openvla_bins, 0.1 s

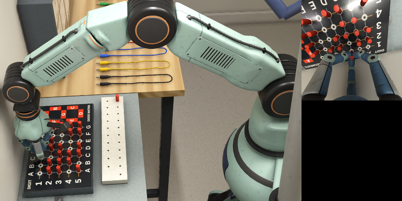R -302 134 1218, 0 70 72, -65 55 -53, 5, tips 0 -10 145, 9 5 145, -9 5 145. Base. Camera 1036, 1 -70 -72

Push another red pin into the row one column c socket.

127 132 132 128 128 128 15 128 128 128 128 128 128 128 128 128 128 128 128
